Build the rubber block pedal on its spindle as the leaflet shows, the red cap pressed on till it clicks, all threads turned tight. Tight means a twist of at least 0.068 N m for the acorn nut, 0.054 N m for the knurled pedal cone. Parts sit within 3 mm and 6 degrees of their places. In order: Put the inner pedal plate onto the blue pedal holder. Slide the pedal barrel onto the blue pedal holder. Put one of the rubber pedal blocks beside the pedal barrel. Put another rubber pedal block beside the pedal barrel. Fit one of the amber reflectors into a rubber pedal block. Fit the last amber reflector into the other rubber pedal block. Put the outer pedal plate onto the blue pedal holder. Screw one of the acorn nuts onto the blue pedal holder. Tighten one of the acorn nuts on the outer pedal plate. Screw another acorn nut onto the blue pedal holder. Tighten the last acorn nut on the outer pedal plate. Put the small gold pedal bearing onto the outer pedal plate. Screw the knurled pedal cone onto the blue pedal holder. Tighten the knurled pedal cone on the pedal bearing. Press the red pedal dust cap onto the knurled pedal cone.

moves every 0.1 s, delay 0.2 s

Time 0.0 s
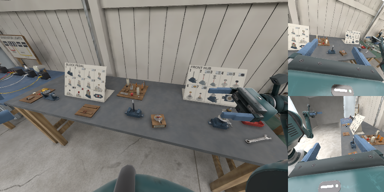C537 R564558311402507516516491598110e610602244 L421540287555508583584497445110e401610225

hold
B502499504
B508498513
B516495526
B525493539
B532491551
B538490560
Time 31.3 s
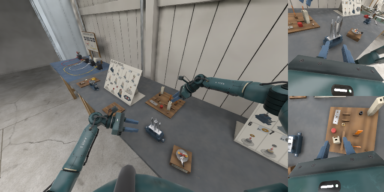C537 R553613380446581525542500591044e606548298 L491619327594534506506500400040e431616251

R494506502
R490513503
R489517504
R492517503500501500500
R496517501
R499516501
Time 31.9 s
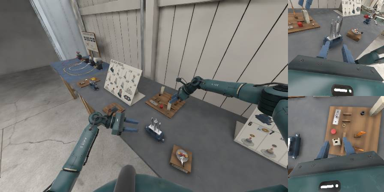C537 R550617382447581525543500590044e603551300 L491619327594534506506500400040e431616251

R500513500
R500509500
R500505500
hold
hold
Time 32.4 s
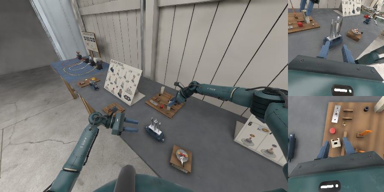C537 R549625382447581525543500590044e601555301 L491619327594534506506500400040e431616251

R500500500500500500460
R500500500500500500460
R500500500500500500460
R500500500500500500467
hold
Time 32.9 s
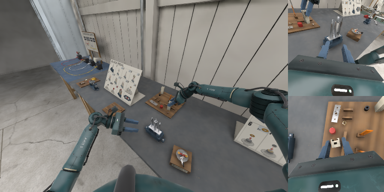C537 R549625382447581526543500590032e601555302 L491619327594534506506500400040e431616251

hold
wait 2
R500486500
R500470500e506481498
R501456500e507473498
R500452499e507475496
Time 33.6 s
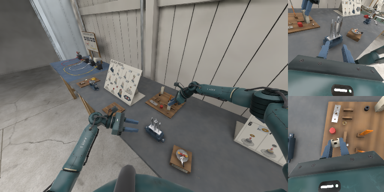C537 R549624382447581525543500590022e601554301 L491619327594534506506500400040e431616251

R497452497e507477495
R493455492500501500500
R485465482500503500500
R478475472500506500500
R472483465500507500500
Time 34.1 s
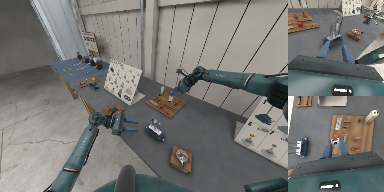C537 R548602381447581526544500590022e605541299 L491619327594534506506500400040e431616251

R470485462500507500500
R469488461500507500500
R468491461499507500500
R468494460499507500500e497480497
R469496460499507501500e492480500
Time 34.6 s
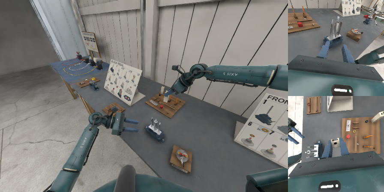C537 R536591365450581532553499585022e611531292 L491619327594534505506500400040e431616251

R469498460499508501500
R470501462499508500500
R474506468499506500500
R481511476
R489513486499502501500
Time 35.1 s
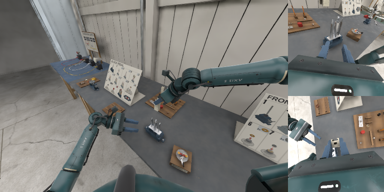C537 R517588342456581538565500576022e607521292 L491619327594534506506500400040e431616251

R495512494500501501500
R498507498
hold
R500500500
hold
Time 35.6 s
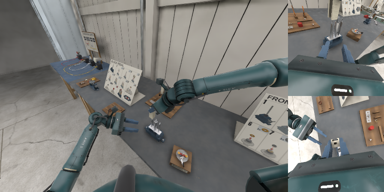C537 R512594335456581539568501574022e603522296 L491619327594534506506500400040e431616251

hold
R500501500
R500502500499499500500
R501503500
R501504500
R500505499
R500505499
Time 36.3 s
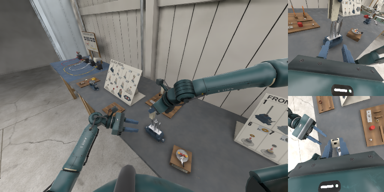C537 R512594335456581538567501574022e603523296 L491619327594534506506500400040e431616251

R500505500
R500505500e496500502
R500505500
R500504500
R500505500
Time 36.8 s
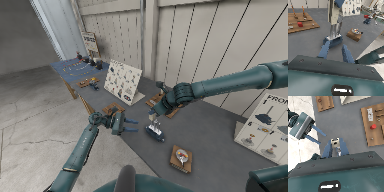C537 R512597335456581538567501574022e603524297 L491619327594534506506500400040e431616251

R500505500
R500503500
R500501500
hold
hold
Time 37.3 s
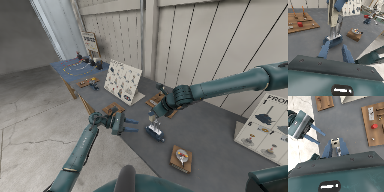C537 R512600335456581538567501574022e602525297 L491619327594534506506500400040e431616251

R500508500e499510503
R500518499e500519505
R500526499e500523506
R500529500
R500526500
R500520499
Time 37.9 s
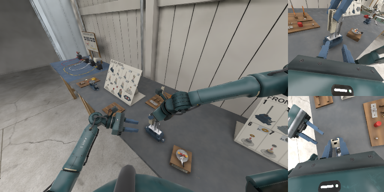C537 R512608335456581538567501574022e603531299 L491619327594534506506500400040e431616251

R500513499
R500507499
R500503499
R500501499500500500510
hold
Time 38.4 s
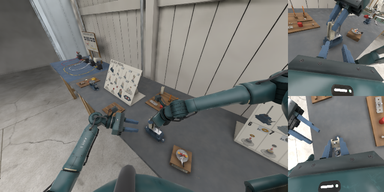C537 R512616335456581539567501574022e602538301 L491619327594534506506500400040e431616251

R500501500
hold
hold
hold
R500489500
R501477500e501482496
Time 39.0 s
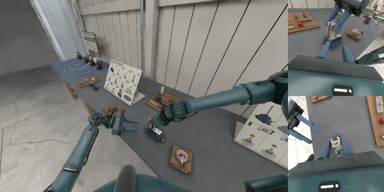C537 R512616335456581538567501574032e602538301 L491619327594534506506500400040e431616251

R504470500499499499500
R509470499499497498500
R521476500499493497500e521491480
R533484500498488496511e530499473
R540490499497485495500
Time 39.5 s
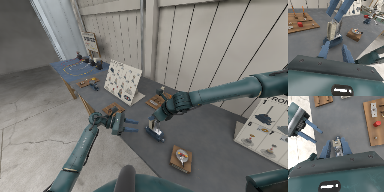C537 R513607335456582537566501575032e604530298 L491619327594534506506500400040e431616251

R541491499498484494500
R541492498498483494500
R542492498498483495500
R543492499497484495500
R541491499497484495500
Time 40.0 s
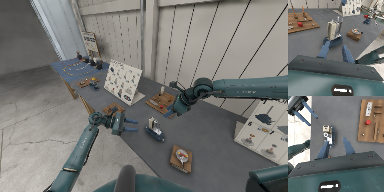C537 R533598334456587523544499590043e619531283 L491619327594534506506500400040e431616251

R534492499498486495500
R526495499499490496500
R515498500499495498500
hold
hold
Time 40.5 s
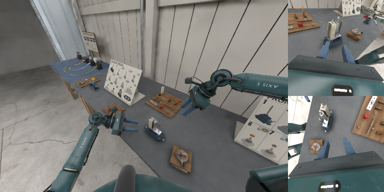C537 R552594333458590509520500598043e625535274 L491619327594534506506500400040e431616251

hold
hold
R500500500 B501500501
B505501508
B513503520
B522506535
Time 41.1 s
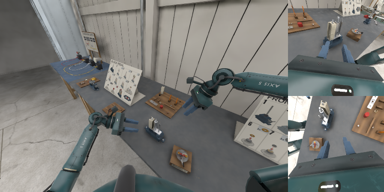C537 R554594333459591508519500598043e626535273 L491619327594534506506500400040e431616251

B531508549
B538510560
B542512568
B545514573
B546514574
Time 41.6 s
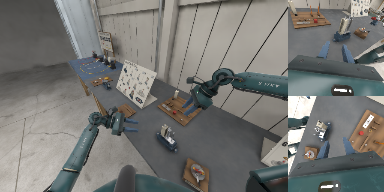C537 R554594333459591508519500598043e625535274 L491619327594534506506500400040e430616251

B546513573
B542512569
B537510561
B531508550
B524506538
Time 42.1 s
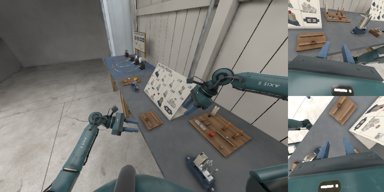C537 R554594333459591508519500598043e624535279 L491619327594534506506500400040e429616252

B515504524
hold
hold
hold
hold
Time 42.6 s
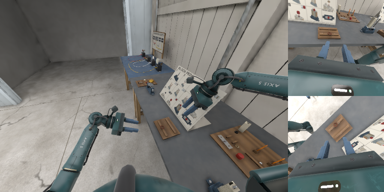C537 R554594333459591507519501598043e626535273 L491619327594534505506500400040e431616251

hold
hold
hold
R511501496502500496500
R523502491505501491500
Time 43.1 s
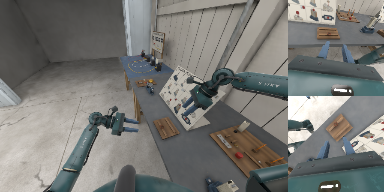C537 R554594333459591508519500598043e626535273 L491619327594534506506500400040e431616251

R533502486507501487500
R538502484508501485500
R540502483508501483500
R541502483508502483500
R541502484508502483500
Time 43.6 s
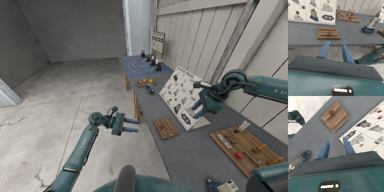C537 R566595328474595517519488598043e630539264 L491619327594534506506500400040e431616251

R541502485508501483500
R541502487508501483500
R540502489508501483500e503522468
R540502492508501483500
R539503495508501484500
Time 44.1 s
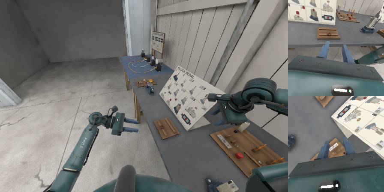C537 R588596320504595532515468594043e635550246 L491619327594534506506500400040e431616251

R538505497504498488500
R537506499499494492500
R536507501494490497500e497510482
R534508504490487501500e498507492
R533509507488486503500
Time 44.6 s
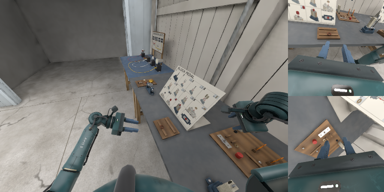C537 R606598317525588541504457590043e634558232 L491619327594534506506500400040e431616251

R533510509488486503500
R534511512489485503500
R534510514489485502500
R533510515488486502500
R533511516488486502500
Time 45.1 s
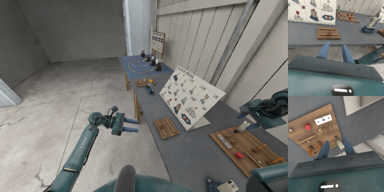C537 R626603321512595528480475595043e634557233 L491619327594534506506500400040e431616251

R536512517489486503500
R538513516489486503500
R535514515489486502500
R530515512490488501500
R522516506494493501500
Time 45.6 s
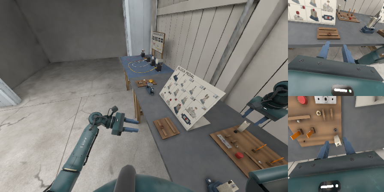C537 R645609329502600509457493590043e634547251 L491619327594534506506500400040e431616251

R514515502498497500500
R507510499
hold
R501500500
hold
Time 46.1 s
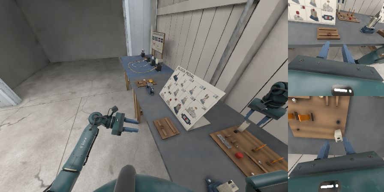C537 R655616333499600499446500584043e630544265 L491619327594534506506500400040e431616251

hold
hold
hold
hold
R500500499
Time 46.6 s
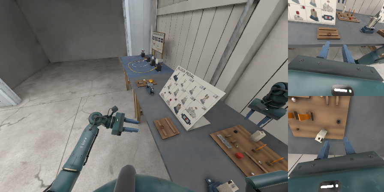C537 R655617333500600500446500584043e630544264 L491619327594534506506500400040e431616251

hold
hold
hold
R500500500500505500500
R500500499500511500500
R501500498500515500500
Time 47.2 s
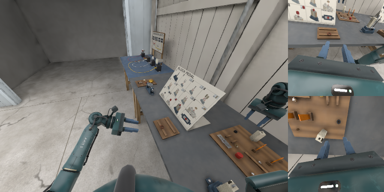C537 R655617332500600500447500584043e630544264 L491619327594534506506500400040e431616251

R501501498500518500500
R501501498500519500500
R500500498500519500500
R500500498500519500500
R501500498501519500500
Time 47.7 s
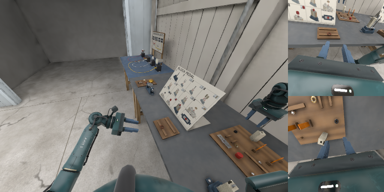C537 R655617332500600500471500596043e631544264 L491619327594534506506500400040e431616251

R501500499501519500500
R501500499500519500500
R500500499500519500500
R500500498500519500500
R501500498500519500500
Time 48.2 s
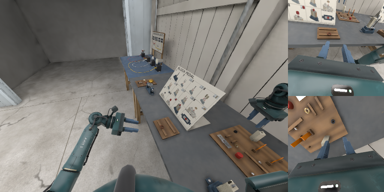C537 R656617331499600500506500600043e631545262 L491619327594534506506500400040e431616251

R501501498500519500500
R501501498500519500500
R500500498500519500500
R500499499500519500500
R500500499500519500500
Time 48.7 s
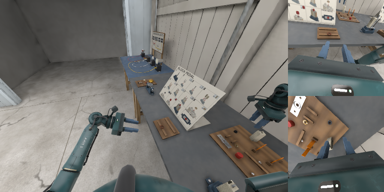C537 R656617330500600500537500593043e631545261 L491619327594534506506500400040e431616251

R501500498500519500500
R501500498500519500500
R500500498500519500500
R500501499500518500500
R501500499500519499500
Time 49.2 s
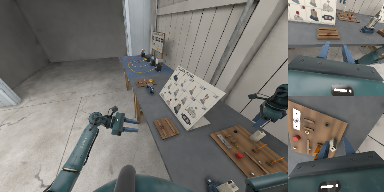C537 R656617329499600500570500572043e632545260 L491619327594534506506500400040e431616251

R501500498500519499500
R501500498500519500500
R501500498500519500500
R500500499500519500500
R500500498500519500500
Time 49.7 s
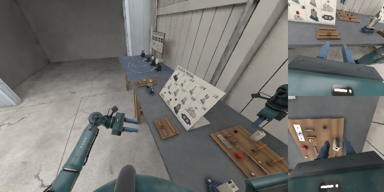C537 R657617328500600500590500543043e632546260 L491619327594534506506500400040e431616251

R501500498500519500500
R501500498500518500500
R500500499501519500500
R500501499501519500500
R501501498500519500500
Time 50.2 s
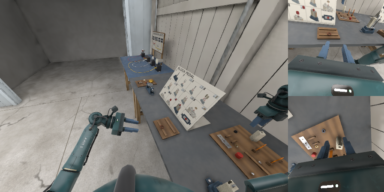C537 R657617327500600500600500510043e632546259 L491619327594534506506500400040e431616251

R501500498500519500500
R501500498500519500500
R500500498500519500500
R500500498500519500500
R501500499500519500500
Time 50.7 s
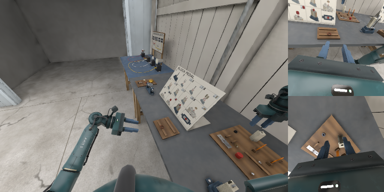C537 R657617326500600500597500474043e632546258 L491619327594534506506500400040e431616251

R501500499500518500500
R501500499500517500500
R500500498500511500500
R500500499
hold
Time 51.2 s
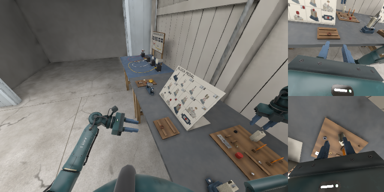C537 R658617326500600500583500444043e633546257 L491619327594534506506500400040e431616251

R500500501500500500500
hold
hold
hold
R500501500
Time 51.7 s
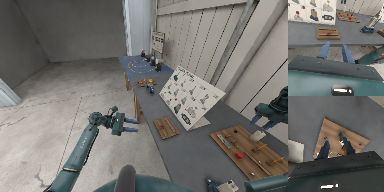C537 R658617326500600500580500440043e633546257 L491619327594534506506500400040e431616251

hold
Re501502498
R500500499
R500501499e500502499
Re500502500
Re500501500
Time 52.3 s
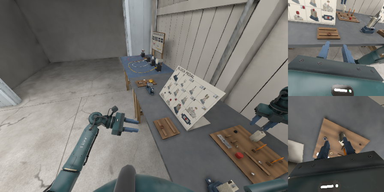C537 R658617325500600500580500440043e633547257 L491619327594534506506500400040e431616251

R499500500e500500500
Re500500500
Re500500500
Re499500500
Re500500500
R500501499e500500500
